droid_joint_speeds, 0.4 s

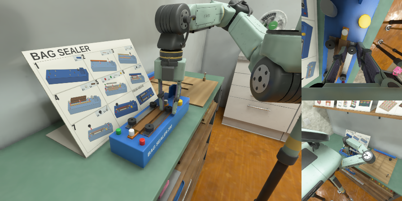R joints 66 112 -70 141 -61 85 152, 497 55 88, -1 0 -100, -96 -27 1, 29. Torso joints 607. Base. Camera 323 460 323, 46 -77 -45, -86 -51 0

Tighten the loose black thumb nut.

[0.00, 0.00, 0.08, -0.04, 0.06, 0.07, -0.01, 0.74, 0.001, 0.000, 0.000, 0.000]
